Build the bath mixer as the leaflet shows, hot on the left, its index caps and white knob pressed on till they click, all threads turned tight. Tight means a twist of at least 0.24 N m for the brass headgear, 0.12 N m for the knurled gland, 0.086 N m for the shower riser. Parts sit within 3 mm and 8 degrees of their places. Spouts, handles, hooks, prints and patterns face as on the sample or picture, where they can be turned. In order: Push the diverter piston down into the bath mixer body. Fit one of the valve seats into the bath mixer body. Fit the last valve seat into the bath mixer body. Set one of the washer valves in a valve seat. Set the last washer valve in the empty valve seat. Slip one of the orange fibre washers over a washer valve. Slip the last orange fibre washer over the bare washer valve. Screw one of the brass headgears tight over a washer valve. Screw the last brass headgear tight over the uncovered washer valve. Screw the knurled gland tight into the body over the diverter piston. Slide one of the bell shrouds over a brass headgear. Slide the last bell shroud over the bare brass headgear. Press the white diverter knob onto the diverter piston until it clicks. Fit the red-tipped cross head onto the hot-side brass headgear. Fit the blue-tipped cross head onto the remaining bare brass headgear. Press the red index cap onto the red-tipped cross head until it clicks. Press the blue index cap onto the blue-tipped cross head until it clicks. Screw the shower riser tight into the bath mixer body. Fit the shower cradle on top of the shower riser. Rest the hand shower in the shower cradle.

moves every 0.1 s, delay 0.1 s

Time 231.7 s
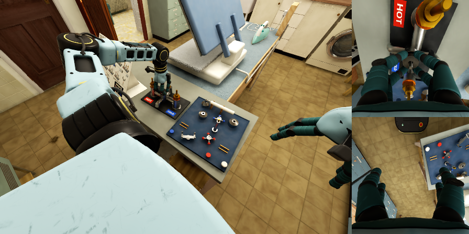C554 R575576278500600500441500580112t519434631i519566631m481566631r481434631e601531206 L481634392500600500543500590012t519514630i519487630m481486630r481514630e434552338 E554553

Li500496500
Lm500498500r500503500
L500499499
L500499499500491500500
L500499498500469500500t500501500i500499500m500499500r500501500
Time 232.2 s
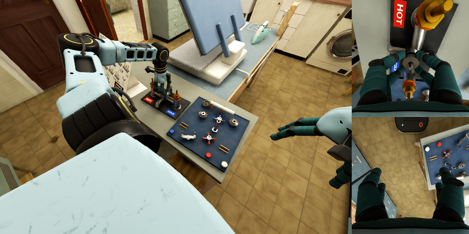C554 R576576278500600500441500580112t519434631i519566631m481566631r481434631e601531206 L482634392500600499541501591019t519517631i519483631m481483630r481517630e434552338 E554553

L500500498500448500500i500498500r500502500
L499500498500435500500t500502500m500498500
L499499498500429500500m500498501r500502501
L500499498500428500500
L500499498500427500500
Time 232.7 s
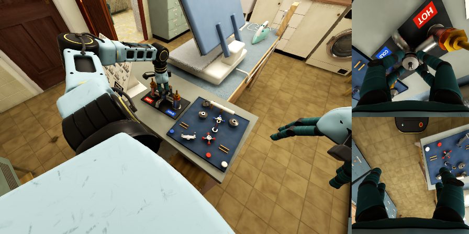C554 R576576278500600500441500580112t519434631i519566631m481566631r481434631e601531206 L482634391500600500456500590022t519519631i519481631m481481631r481520631e434552338 E554553

L500499498500427500500
L499499499500427500500
L499499499500427500500
L499499499500427500500
L500499498500427500500
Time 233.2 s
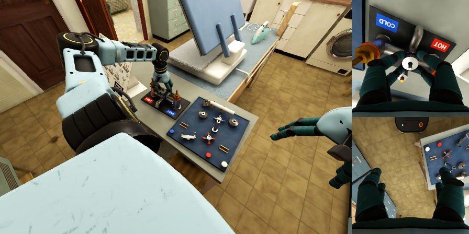C554 R576576278500600500441500580112t519434631i519566631m481566631r481434631e601531206 L482634391500600500400500505023t519520631i519481631m481480631r481520631e434551337 E554553

L500499498500427500500
L500499498500427500500
L499499498500427500500
L499499499500427500500
L499499499500427500500
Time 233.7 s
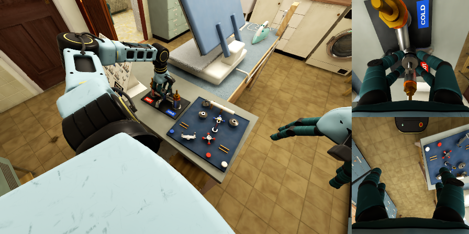C554 R576576278500600500441500580112t519434631i519566631m481566631r481434631e601531206 L481634391500600500447500415023t519520631i519481631m481480631r481520631e434552338 E554553

L500499499500427500500
L500499498500428500500
L500499498500428500500
L500499498500427500500
L500499498500427500500
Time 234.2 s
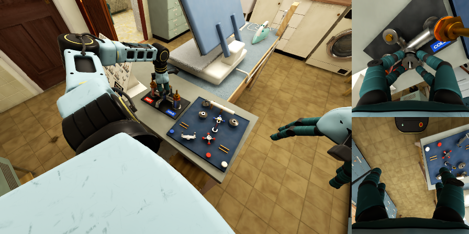C554 R576576278500600500441500580112t519434631i519566631m481566631r481434631e601531206 L482634391500600500548500412023t519520631i519481631m481480631r481520631e434552338 E554553

L500499498500427500500
L499498498500427500500
L499499498500427500500
L499499498500427500500
L500499498500436500500
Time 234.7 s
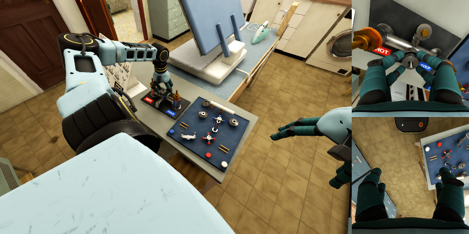C554 R576576278500600500441500580112t519434631i519566631m481566631r481434631e601531206 L482634391500600499599500489023t519520631i519481631m481480631r481520631e434552338 E554553

L500499499500458500500
hold
hold
hold
hold
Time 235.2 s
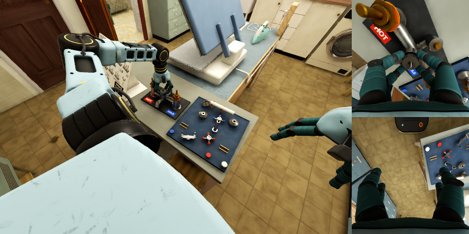C554 R576576278500600500441500580112t519434631i519566631m481566631r481434631e601531206 L482634392500600499593500536023t519520631i519481631m481480631r481520631e434552338 E554553

Lt500497501i500502501m500503500r500496500
Lt500496501i500504501m500505500r500494500
Lt500495500
Lt500494500i500505500m500505500r500494500
Lt500494500i500506500m500505500r500495500
Lt500499500m500505500
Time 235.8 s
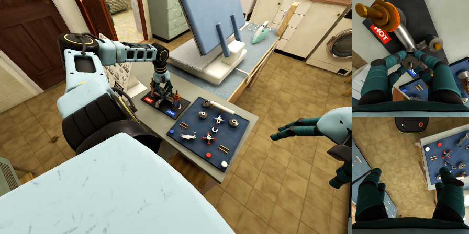C554 R576576278500600500441500580112t519434631i519566631m481566631r481434631e601531206 L482634392500600499593500536012t519514632i519486632m481486631r481513632e434552338 E554553

Lt500496498i500506498m500505498r500494498
L499499498t500492496i500512495m500511495r500488495
L499499498501501500500t499489495i500516492m500515493r500484492
L499499498501518500500t499491496i500513494m500513494r500486493
L499498498501541500500t499493497i500509495m500509496r500490495
L499498498500560500500i500509496
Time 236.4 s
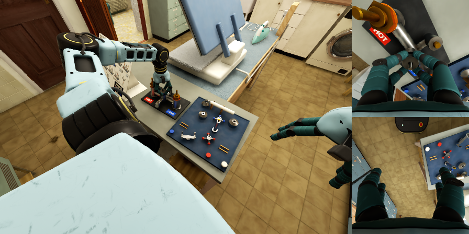C554 R576576278500600500441500580112t519434631i519566631m481566631r481434631e601531206 L482634391500600500598500518008t519512631i519488631m481488630r481511631e434551337 E554553

L499498498500569500500i500511495m500510496r500489495
L499498498500572500500t500491496i500513494m500512494r500487494
L500498498501573500500i500514494m500513494r500485494
L500498498501573500500r500485493
L500497498501573500500
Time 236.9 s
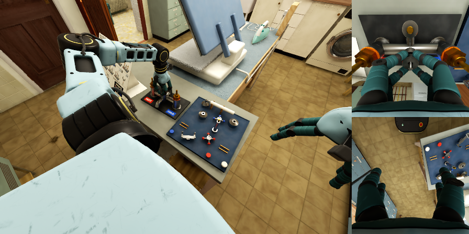C554 R576576278500600500441500580112t519434631i519566631m481566631r481434631e601531205 L482634391500600500566500425008t519512630i519488631m481488630r481511630e434552337 E554553

L499497498500573500500m500513494
L499498498500573500500
L500498498500573500500
L500497498500573500500
L500497498500573500500
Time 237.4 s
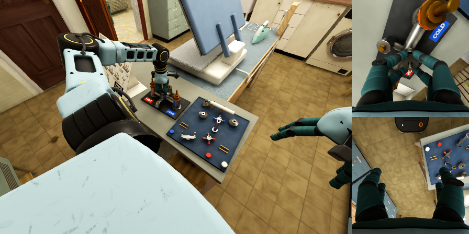C554 R576576277500600500441500580112t519434631i519566631m481566631r481434631e601531205 L482635391499600500466500406008t519512630i519488631m481488630r481511630e434552337 E554553

L500497498500573499500
L499497497500573499500
L499497497500573500500
L499497497500573500500
L500497497500573500500
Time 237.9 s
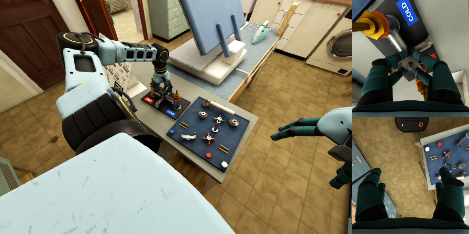C554 R576576277500600500441500580112t519434631i519566631m481566631r481434631e601531205 L482635391500600500401500483008t519512630i519488631m481488630r481511630e434551337 E554553

L499497497500573500500
L499497497501573500500
L499497497501572500500
L499497497501573500500
L499497497500573500500
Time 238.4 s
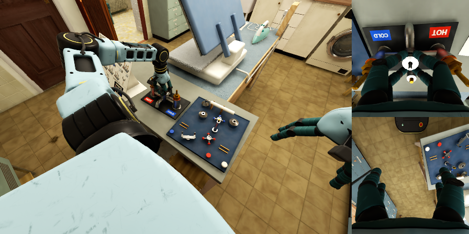C554 R576576277500600500441500580112t519434631i519566631m481566631r481434631e601531205 L482635391501600500437500578008t519512630i519488631m481488630r481511630e434551337 E554553

L499497497500573500500
L499497497501573500500
L499497498501571500500
L499497498501554500500
L499497498501531500500
